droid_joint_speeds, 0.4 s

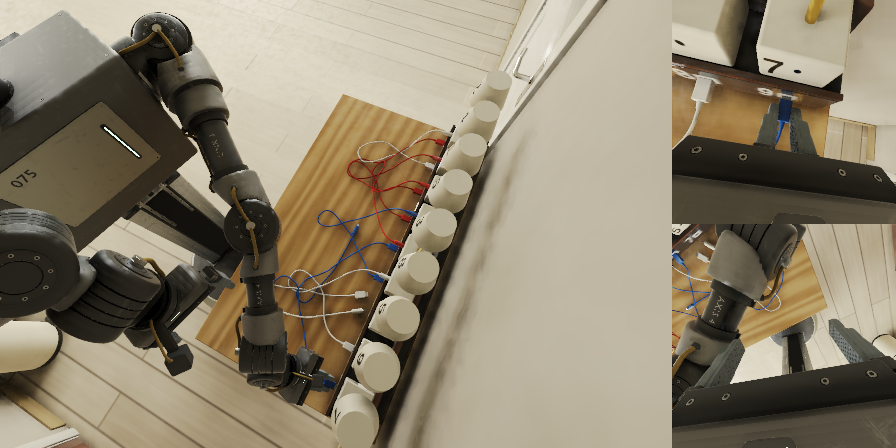R joints 124 6 -101 102 -75 32 -173, 455 -32 1210, 0 0 -100, 0 -100 0, 110. L joints 71 -15 -95 33 -53 -43 -37, 701 -18 886, 59 17 -79, 27 -96 0, 16. Torso joints 824. Camera 668 110 1728, -26 23 -94, 74 67 -4

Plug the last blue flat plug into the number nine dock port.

[0.00, 0.00, 0.00, -0.01, 0.00, 0.00, -0.01, 0.00, 0.00, -0.04, 0.00, -0.17, 0.08, 0.08, -0.12, 1.00, 0.000]
